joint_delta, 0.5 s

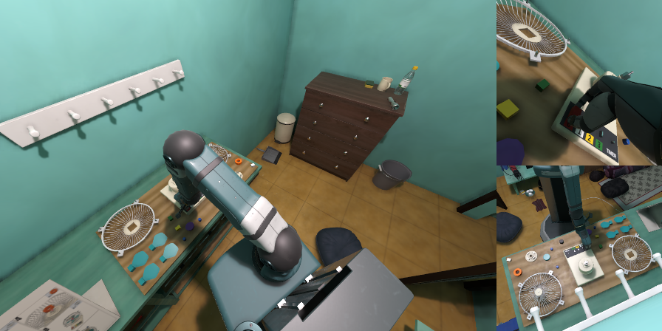R joints -21 52 116 -26 3, 536 200 836, 0 3 -100, 95 32 1, 8, tips 15 31 124, 15 62 125, 7 45 63. Torso joints 719. Base. Camera 2 130 1667, 54 -35 -77, -54 -84 0

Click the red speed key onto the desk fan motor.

R500513493496501492t505539480i508463480m500500500 T499 B500500500
